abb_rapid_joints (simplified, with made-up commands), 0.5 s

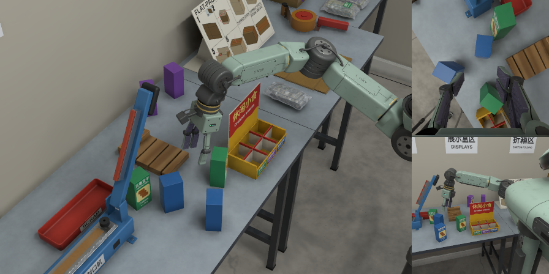R joints 9 111 -84 77 -72 86 10, 738 354 1001, 11 21 -97, 87 -50 -1, 64. Torso joints 617. Base. Camera 127 1309 2098, 38 -63 -68, -85 -53 1
MoveAbsJ [9.1,110.8,-84.4,76.7,-72.4,86.3,10.3], v10, fine, tool0;
g_MoveTo 64.0;
Set_torso [617.2];
Set_base [0.0,0.0,0.0];

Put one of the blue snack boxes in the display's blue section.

MoveAbsJ [-4.4,107.8,-91.0,59.4,-76.8,85.3,10.9], v200, fine, tool0;
Set_base [0.3,0.0,0.0];
